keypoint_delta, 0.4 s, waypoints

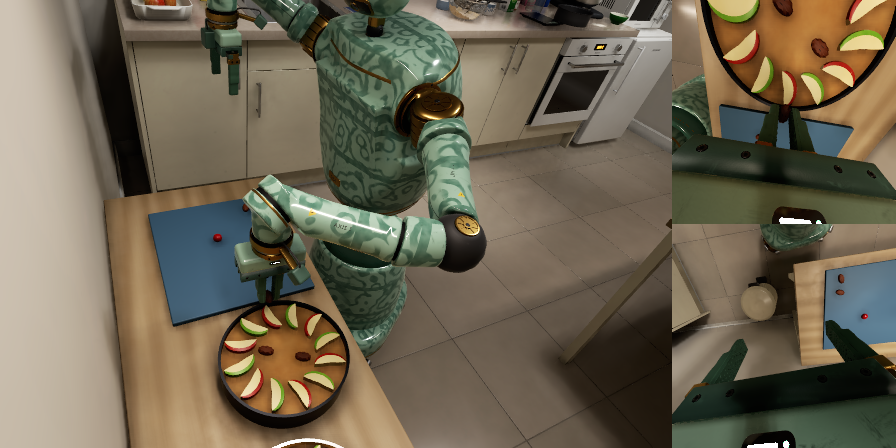R -207 433 987, 0 100 0, 51 0 -86, 110. L -38 617 503, 0 100 0, -92 0 -40, 16. Base. Camera 704, 9 65 76, 99 -14 0

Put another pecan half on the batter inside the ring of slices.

R500500500500500500500500500 L525513442506501500497501498
